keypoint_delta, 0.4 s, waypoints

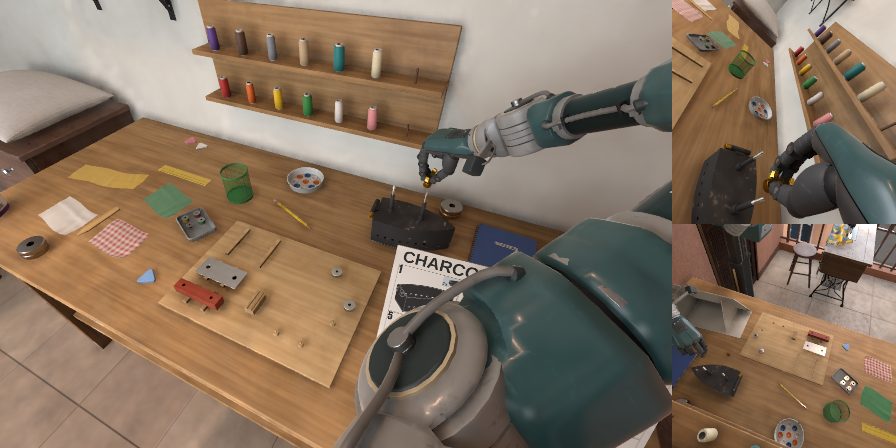R 203 416 567, -4 97 25, -71 -20 68, 2, tips 16 37 124, 24 54 126, 7 55 125, -10 43 55, -22 42 51. Base. Head -60 45. Camera 657, 0 70 71, 100 0 0

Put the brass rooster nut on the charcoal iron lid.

R565538530507504444516513441t504522491i497488495m498490494r500500500l500500500 B500500500
